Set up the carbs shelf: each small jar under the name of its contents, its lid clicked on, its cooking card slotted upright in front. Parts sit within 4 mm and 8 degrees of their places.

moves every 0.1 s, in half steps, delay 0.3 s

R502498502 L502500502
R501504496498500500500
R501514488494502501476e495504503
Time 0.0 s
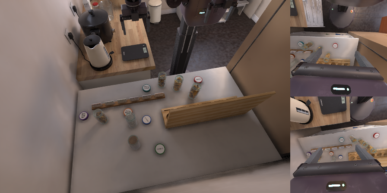C560 R485617412500600500599500511110e497550488 L594621435500600500599500511110e664542476

R495530474486502499500e479516510
R490548459478502497500e453538510 L503498505
R485564446472504498500
R481574435465506499500
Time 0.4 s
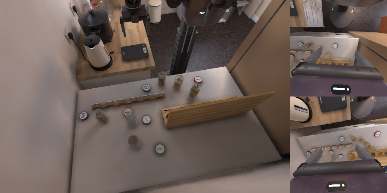C560 R485619410500600497599500511110e496551488 L594621435500600501599500511110e664542476

R480578430464506498500
R482578429462506498500
R482576429464506498500
R481574426467508499500e464562486
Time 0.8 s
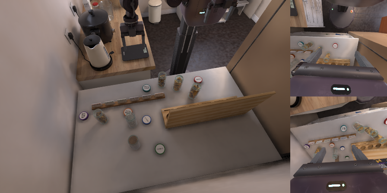C560 R481635397502597475600500507086e483562490 L594621435500600500599500511110e664542476

R481572424469508502500
R482568421471506502500
R483562415475506501500
R486560411481506502500
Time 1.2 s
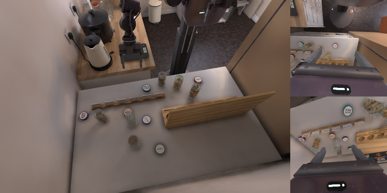C560 R477650382502588453600499503086e473578489 L594620435500600500599500511110e664541476

R488550420485504501500
R489536438489504502500
R490528451491504502500e508642461
R496528452494504501500e522618456
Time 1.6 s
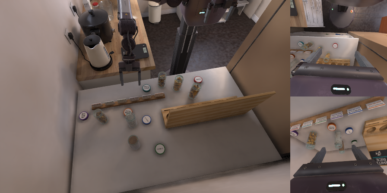C560 R474666360499578437600500498086e467596479 L594621435500600500599500511110e664541476

R500528441494502501500e530592445
R501530437494502501500
R503522449496502501500
R502512470
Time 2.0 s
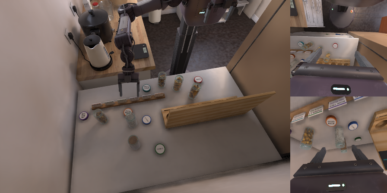C560 R472673347497574433600500496086e468624470 L594620435500600500599500511110e665541476

R500502490498502502500
hold
hold
hold
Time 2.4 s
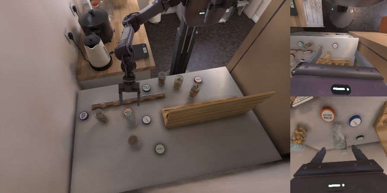C560 R472678336497572431600500495086e474634460 L594621435500600501599500511110e664542476

hold
hold
hold
R503496505
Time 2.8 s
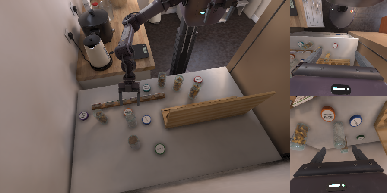C560 R472678337496572431600500494086e474635460 L594620435500600500599500511110e665542476

hold
hold
R501496504
hold
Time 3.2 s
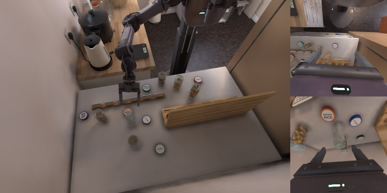C560 R472678337496572431600500494086e474635460 L594621435500600501599500511110e664542476

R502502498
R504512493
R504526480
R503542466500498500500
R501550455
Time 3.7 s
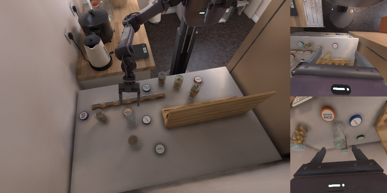C560 R472679336496572431600500494086e475635460 L594621435500600500599500511110e664542476

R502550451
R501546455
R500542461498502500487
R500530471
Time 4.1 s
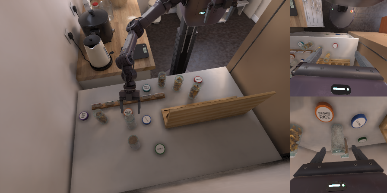C560 R472689328497572431600500495086e480640453 L594621435500600500599500511110e664542476

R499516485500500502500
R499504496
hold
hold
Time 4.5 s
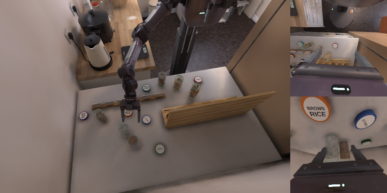C560 R472697319497572431600500495074e489642443 L594621435500600500599500511110e665542476

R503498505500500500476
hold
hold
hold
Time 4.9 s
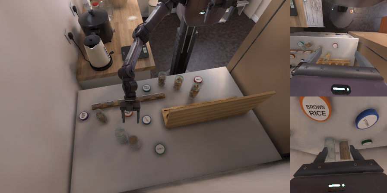C560 R472698318496572431600500495066e490642441 L594620435500600500599500511110e664542476

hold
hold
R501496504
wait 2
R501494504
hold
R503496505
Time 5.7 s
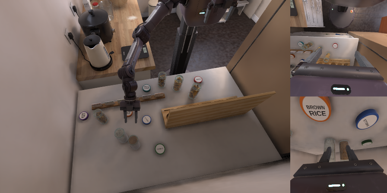C560 R472698318497572431600500495049e490642441 L594621435500600500599500511110e664542476

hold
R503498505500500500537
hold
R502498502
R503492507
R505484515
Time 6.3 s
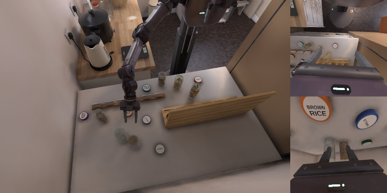C560 R472698319497572431600500495049e490642441 L594621435500600500599500511110e664542476

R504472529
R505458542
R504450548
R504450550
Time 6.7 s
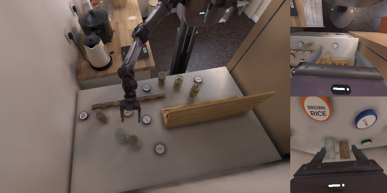C560 R472697320497572431600500495086e488642443 L594621435500600501599500511110e664542476

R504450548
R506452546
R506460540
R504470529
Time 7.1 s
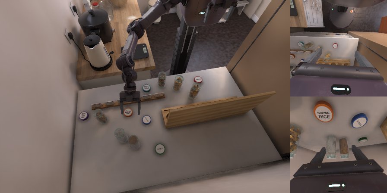C560 R472687329496572431600500495086e480640453 L594620435500600500599500511110e664542476

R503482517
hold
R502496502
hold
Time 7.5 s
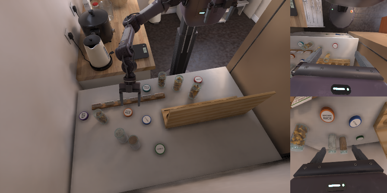C560 R473679337496572431600500495086e474635461 L594621435500600501599500511110e664542476

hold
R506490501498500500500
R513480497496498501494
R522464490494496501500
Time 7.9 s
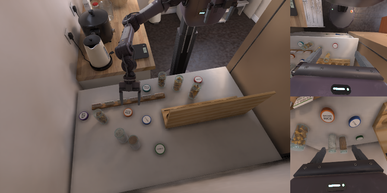C560 R473678338497572431600500495086e474635461 L594621435500600501599500511110e664542476

R532444482490494500500
R540434478487492501500
R541434478487492501500
R534446483490494500500e505494485
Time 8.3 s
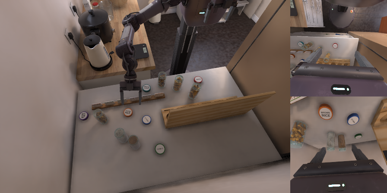C560 R475674337498570429600500497086e474635461 L594621435500600500599500511110e664542476

R525460489492496498500
R513476495494496499500
hold
hold
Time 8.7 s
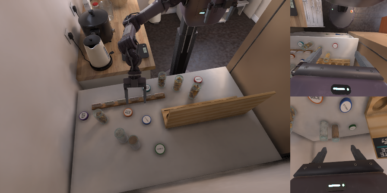C560 R483661331501564423600500502080e475634458 L594620435500600500599500511110e664542476

hold
hold
hold
hold
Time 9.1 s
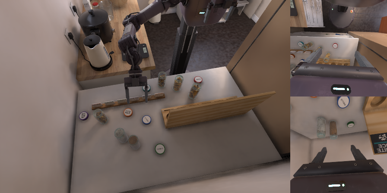C560 R485658330503562421600500504080e475633458 L594621435500600501599500511110e664541476

R503498503
hold
R503498503
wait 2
B500499501
B501492507
B502480517
B503468527
B504461534
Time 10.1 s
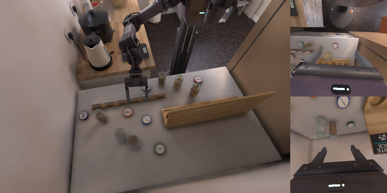C560 R485658330503562421600500504080e475633457 L594621435500600500599500512110e664541476

B505458536
B505460534
B504467528
B503478520
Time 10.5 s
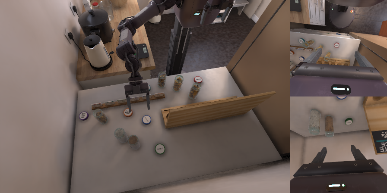C560 R487658320509562422599500511080e468634446 L588621433500600500598500519110e654541478

B501491509
hold
L507498508
hold
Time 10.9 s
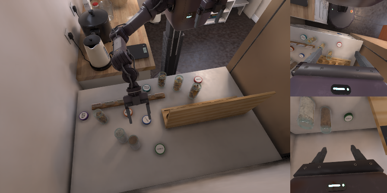C560 R489659306517562423598499521080e459634431 L579621427500600501596500528110e643542480

hold
hold
hold
hold
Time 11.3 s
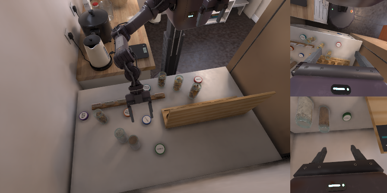C560 R491657307516562423598500520080e459633431 L581620429500600500596500528110e643541481

hold
hold
hold
R500508502e503512497 L500508502e493510494
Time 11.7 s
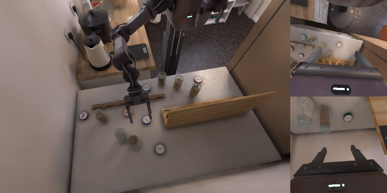C560 R490658307516562423598500520080e459634431 L580621428500600501596500528110e643541480

R500524502e503528497 L500526502e495526495
R502538502e503540497 L502540502e495538497
R502542502e503544497 L503544503e497542495
R501536504e503544497 L503538503e497540497
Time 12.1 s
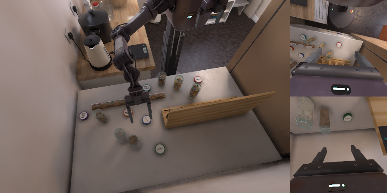C560 R490660307516562423598500520080e459634431 L580622428500600500596500528110e643542480

R503526505e503536495 L501528504e494534501
Re503518495
hold
hold
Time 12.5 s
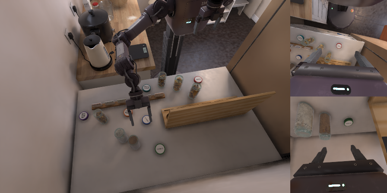C560 R490669307516562423598500520080e459643431 L580632428500600501596500528110e643551480

hold
R502500502
R500500502
R489502504504500501500
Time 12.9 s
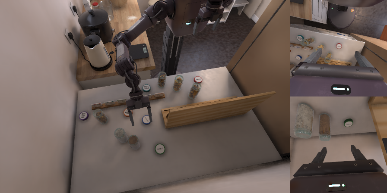C560 R490670307516562423598500520080e459645431 L580632428500600500596500528110e643553481

R476504507508502502506
R457510511512504503500
R435516515516506503500
R416522519518508504500
